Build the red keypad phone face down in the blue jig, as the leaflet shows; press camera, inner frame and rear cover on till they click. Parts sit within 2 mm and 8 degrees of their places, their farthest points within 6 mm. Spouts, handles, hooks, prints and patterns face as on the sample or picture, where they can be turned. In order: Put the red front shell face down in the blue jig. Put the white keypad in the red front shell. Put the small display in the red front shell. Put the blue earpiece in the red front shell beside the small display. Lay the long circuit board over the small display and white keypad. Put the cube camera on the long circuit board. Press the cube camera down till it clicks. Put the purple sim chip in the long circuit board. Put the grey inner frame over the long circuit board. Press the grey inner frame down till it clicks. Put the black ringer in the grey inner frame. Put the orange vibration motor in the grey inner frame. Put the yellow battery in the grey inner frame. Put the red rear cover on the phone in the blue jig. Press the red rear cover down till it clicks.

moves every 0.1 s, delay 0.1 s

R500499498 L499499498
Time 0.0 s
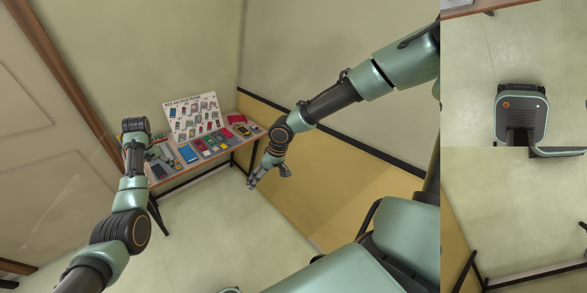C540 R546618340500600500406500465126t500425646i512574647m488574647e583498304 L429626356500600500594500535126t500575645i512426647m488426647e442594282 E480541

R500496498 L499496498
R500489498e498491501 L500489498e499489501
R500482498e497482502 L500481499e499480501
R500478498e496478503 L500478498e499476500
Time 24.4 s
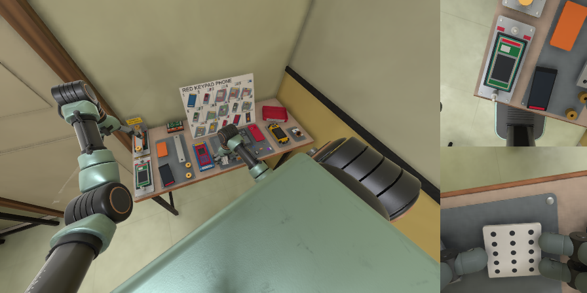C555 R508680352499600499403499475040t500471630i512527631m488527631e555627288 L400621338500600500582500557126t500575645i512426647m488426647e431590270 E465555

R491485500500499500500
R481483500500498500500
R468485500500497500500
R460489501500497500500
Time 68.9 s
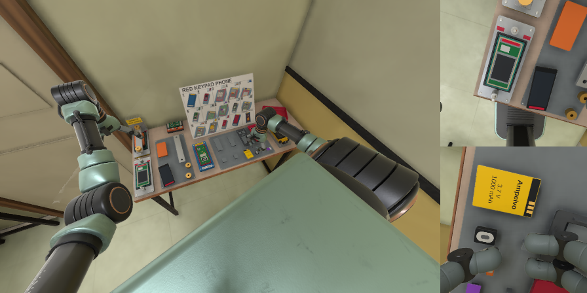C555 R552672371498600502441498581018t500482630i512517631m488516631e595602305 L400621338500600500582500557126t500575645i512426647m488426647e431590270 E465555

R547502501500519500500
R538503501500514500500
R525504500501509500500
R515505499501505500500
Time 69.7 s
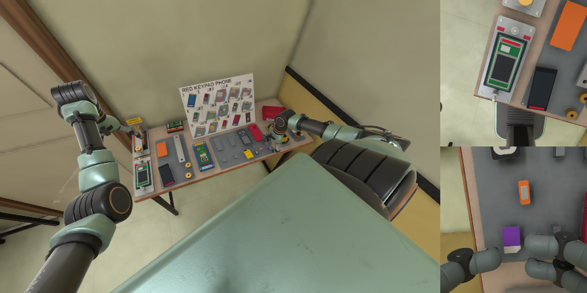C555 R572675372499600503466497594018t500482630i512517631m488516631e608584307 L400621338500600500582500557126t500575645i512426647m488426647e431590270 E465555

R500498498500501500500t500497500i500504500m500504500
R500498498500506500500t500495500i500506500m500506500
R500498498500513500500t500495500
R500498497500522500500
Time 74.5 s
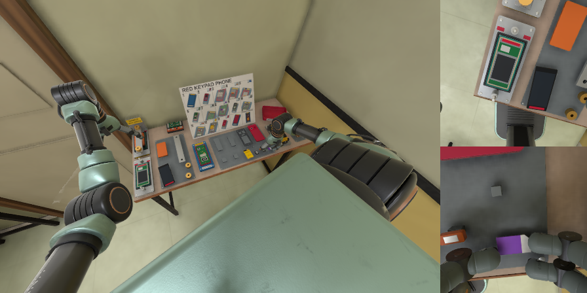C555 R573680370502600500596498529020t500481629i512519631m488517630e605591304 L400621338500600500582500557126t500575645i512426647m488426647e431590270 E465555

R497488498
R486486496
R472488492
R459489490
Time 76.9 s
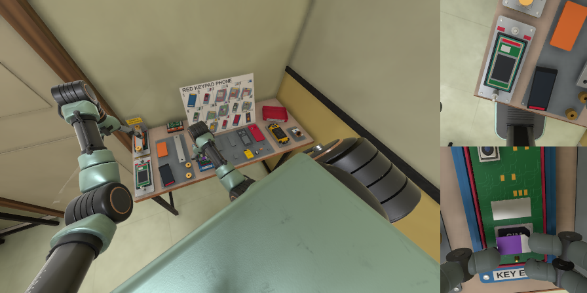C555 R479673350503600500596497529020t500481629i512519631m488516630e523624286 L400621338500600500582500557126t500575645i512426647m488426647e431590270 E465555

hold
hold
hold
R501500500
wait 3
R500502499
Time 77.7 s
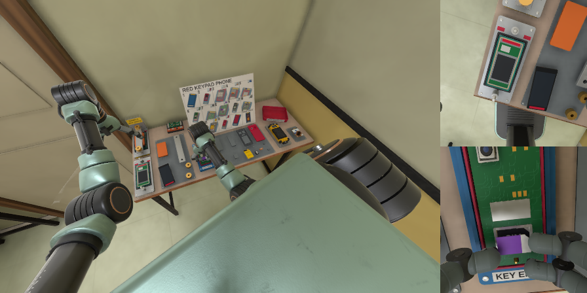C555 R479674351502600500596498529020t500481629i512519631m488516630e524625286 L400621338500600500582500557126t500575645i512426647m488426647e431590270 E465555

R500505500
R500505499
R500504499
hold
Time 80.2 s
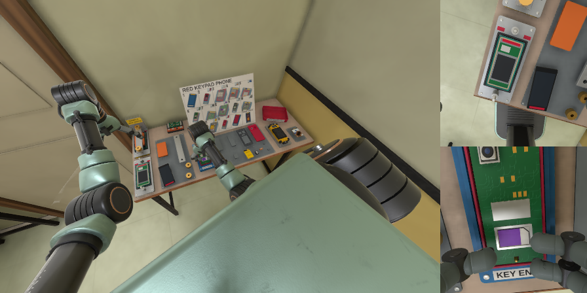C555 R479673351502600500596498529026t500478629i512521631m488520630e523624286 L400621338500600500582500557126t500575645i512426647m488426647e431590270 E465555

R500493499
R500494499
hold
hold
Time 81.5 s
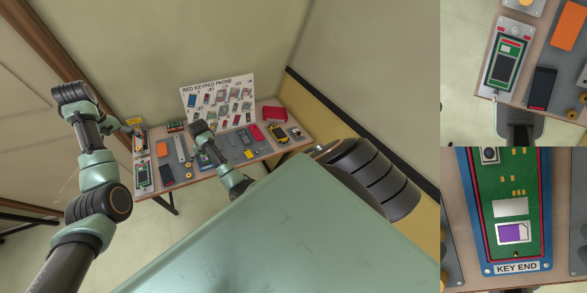C555 R479670351502600500596498529124t500428646i512569647m488569648e523624286 L400621338500600500582500557126t500575645i512426647m488426647e431590270 E465555

hold
Ri500502500
R503497501500497501500t500510500i500491500m500491500
R509494506500491501500t500513500i500487500m500488500
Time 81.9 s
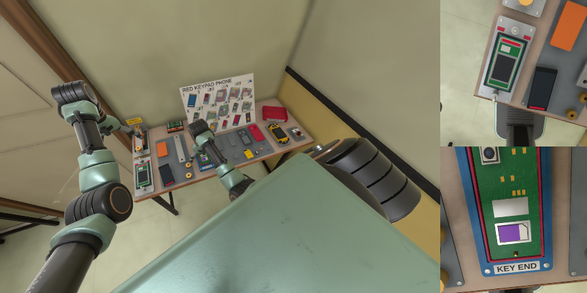C555 R479670351502600500596498529126t500425645i512574646m488573647e523624286 L400621338500600500582500557126t500575645i512426647m488426647e432590270 E465555

R517493511500481500500t500512500i500488500m500489500
R524494516500471500500t500509500i500489500m500489500
R528496519500464500500t500506500i500488500m500489500
R528497520500461500500t500506500i500488500m500489500
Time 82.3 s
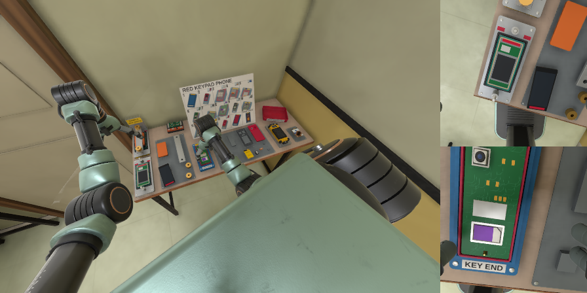C555 R487668357501600501581498558100t500440646i512557647m488558647e529625290 L400621338500600500582500557126t500575645i512426647m488426647e432590270 E465555

R526498518500460501500t500506500i500489500m500489500
R525498517500459501500t500507500i500490500m500489500
R525498516500459500500t500508500i500495500m500496500
R523498516500460500500t500508500i500496500m500496500
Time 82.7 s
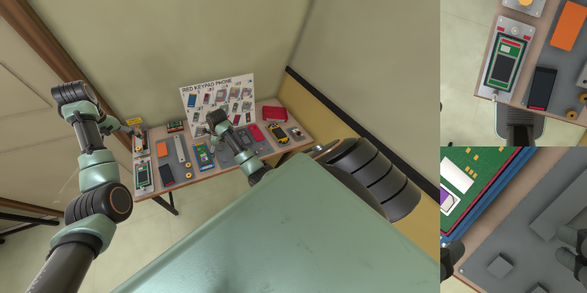C555 R497668364500600501536499593079t500448646i512544647m488544647e540624298 L400621338500600500582500557126t500575645i512426647m488426647e431590270 E465555

R523499516500459500500t500508500
R523499515500459500500t500502500i500494500m500494500
R522499515500459500500i500499500m500499500
R522499515500460500500t500503500
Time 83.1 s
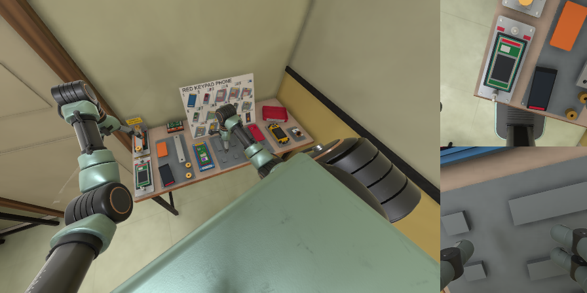C555 R507668371499600500477499597068t500455646i512540647m488541647e550622304 L400621338500600500582500557126t500575645i512426647m488426647e431590270 E465555

R523499515500459500500t500508499i500496499m500495499
R522499515500459500500t500502500i500501500m500501500
R523499516500458500500t500500499i500502500m500501500
R524500516500459499500t500498500
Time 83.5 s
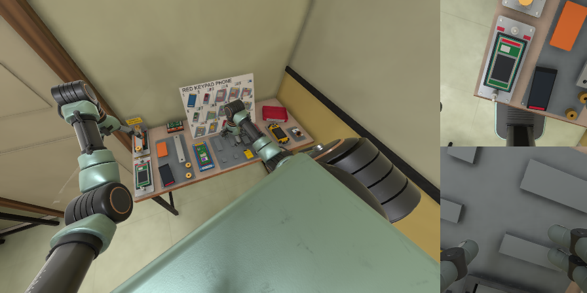C555 R516668378499600500426500567063t500459646i512539646m488539647e557618310 L400621338500600500582500557126t500575645i512426647m488426647e431590270 E465555

R524500516501460499500
R525500517501459500500
R526500518500459500500
R528501519500459499500
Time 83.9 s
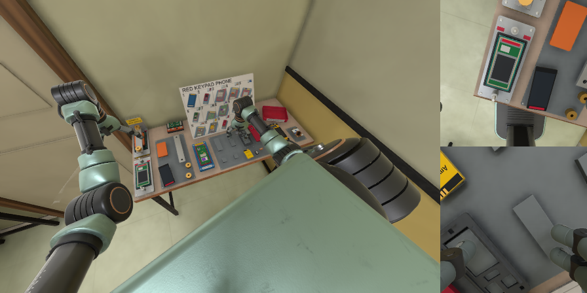C555 R527669386500600500401500515067t500457645i512541647m488541647e563614314 L400621338500600500582500557126t500575645i512426647m488426647e431590270 E465555

R526505518501464500500
R521509514501473500500
R514509508500483499500
R506504503
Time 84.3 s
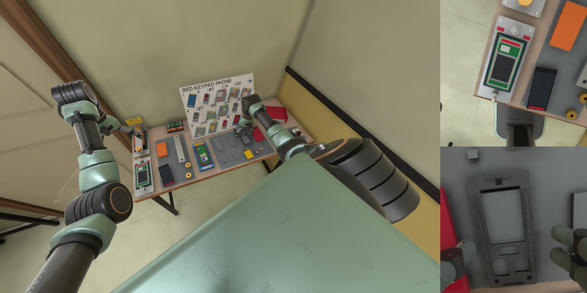C555 R537672393500600500405500469067t500457645i512541647m488541647e566610319 L400621338500600500582500557126t500575645i512426647m488426647e431590269 E465555

R501500500
R500498498501500500500
R500498498
hold
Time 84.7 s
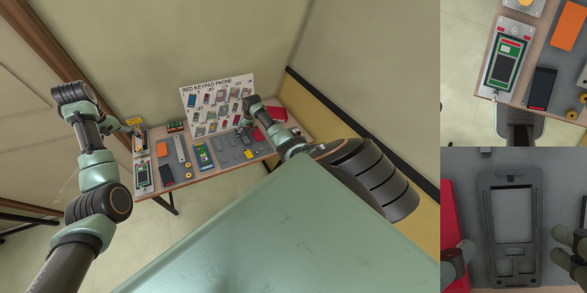C555 R538672394501600500406500465067t500457645i512541647m488541647e566609319 L400621338500600500582500557126t500575645i512426647m488426647e431590270 E465555

hold
hold
R499498498
R499498498
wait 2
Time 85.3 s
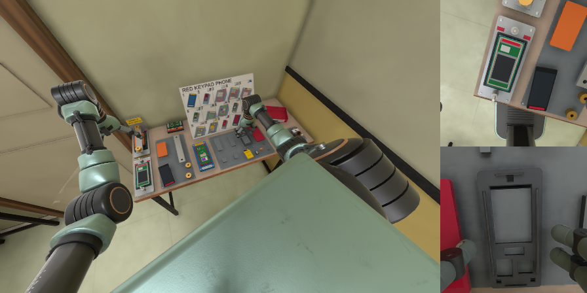C555 R538672394501600500406500465067t500457645i512541647m488541647e566609319 L400621338500600500582500557126t500575645i512426647m488426647e431590270 E465555

R500505499
R500510499
R499511498
R499508499
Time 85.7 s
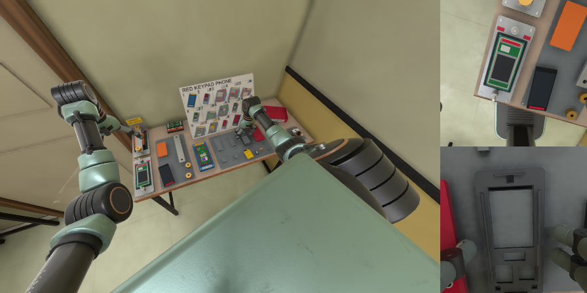C555 R538675394501600500406500465067t500457645i512541647m488541647e565610319 L400621338500600500582500557126t500575645i512426647m488426647e431590270 E465555

R500505498
R500502499
hold
hold
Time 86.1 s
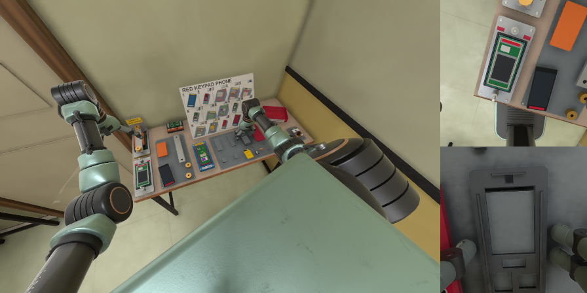C555 R538678394501600500406500466067t500457645i512541647m488541647e564610319 L400621338500600500582500557126t500575645i512426647m488426647e431590270 E465555

hold
Rt500505500i500495500m500495500
hold
Rt500505500i500495500m500495500
Rt500505500i500495500m500495500
Rt500500501i500495500m500499500
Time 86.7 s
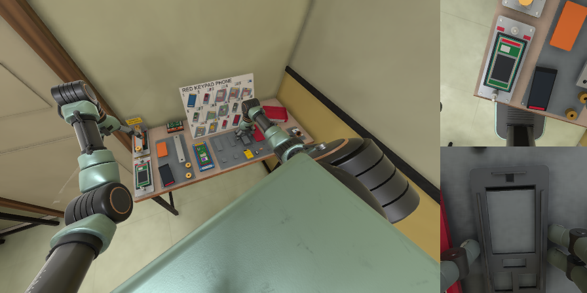C555 R538678394501600500406500465058t500462646i512537647m488536647e564610319 L400621338500600500582500557126t500575645i512426647m488426647e431590270 E465555

Rt500502500i500499500m500498500
Rt500506499i500497499m500496499
Rt500509498i500497499m500495499
Ri500495499m500495499
hold
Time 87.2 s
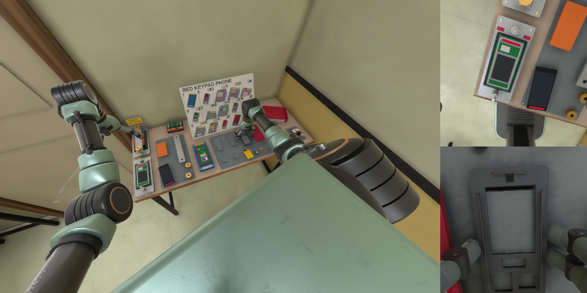C555 R538678394501600500406501465056t500463645i512536646m488536647e564610319 L400621338500600500582500557126t500575645i512426647m488426647e431590270 E465555

Rm500494499
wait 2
R500493498
R498488497
R489484492
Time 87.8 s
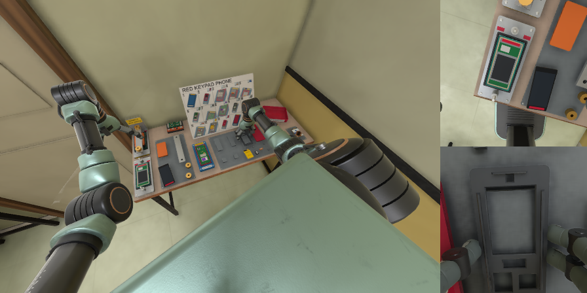C555 R538677394501600500406501465056t500463645i512536646m488536646e564610319 L400621338500600500582500557126t500575645i512426647m488426647e431590269 E465555

R478483486
R465485480
R458489476
R453491474
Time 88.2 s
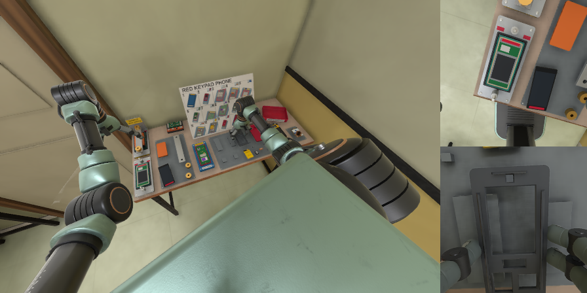C555 R527671388501600500406501465056t500463645i512536646m488536646e562613317 L400621338500600500582500557126t500575645i512426647m488426647e431590270 E465555

R452493473
R453495473
R452496473
R452496473
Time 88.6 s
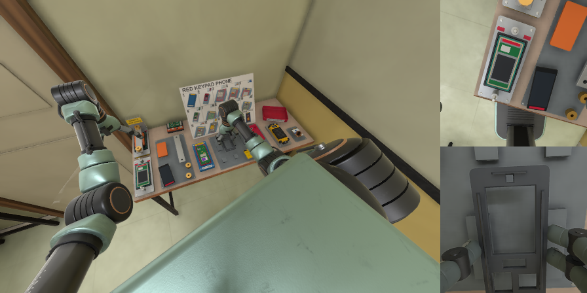C555 R507669377501600500406501466056t500463645i512536646m488536646e550619310 L400621338500600500582500557126t500575645i512426647m488426647e431590270 E465555

R452497473499500501500
R453499473
R454500474
R459502477
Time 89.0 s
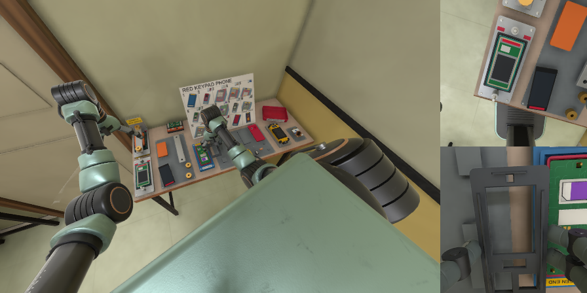C555 R487668367500600499406500466056t500463645i512536646m488536646e534621303 L400621338500600500582500557126t500575645i512426647m488426647e431590270 E465555

R468503482
R481505488
R491506494
R498504498
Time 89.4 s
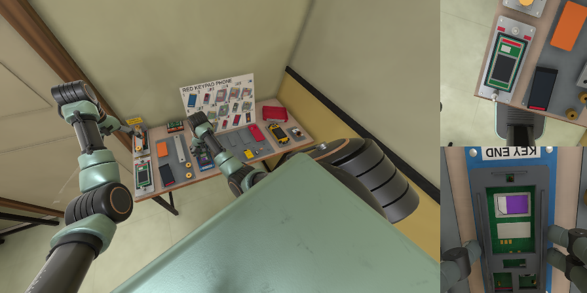C555 R476670361500600499406500466056t500463645i512536646m488536646e522621297 L400621338500600500582500557126t500575645i512426647m488426647e432590270 E465555

hold
hold
hold
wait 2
R501499499
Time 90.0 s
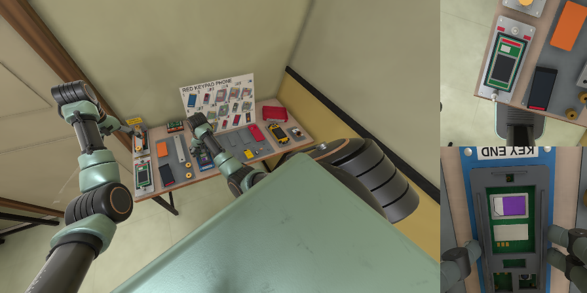C555 R475671360500600499406500466056t500463645i512536646m488536646e522621296 L400621338500600500582500557126t500575645i512426647m488426647e432590270 E465555

hold
R501499499
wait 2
R500502499501500499500
R500505500
R500505499501500500500
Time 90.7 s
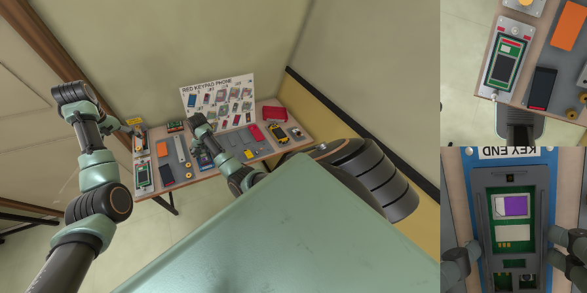C555 R475672360501600500406500466056t500463645i512536646m488536646e522621296 L400621338500600500582500557126t500575645i512426647m488426647e432590270 E465555

R501504500
hold
R501501499
hold
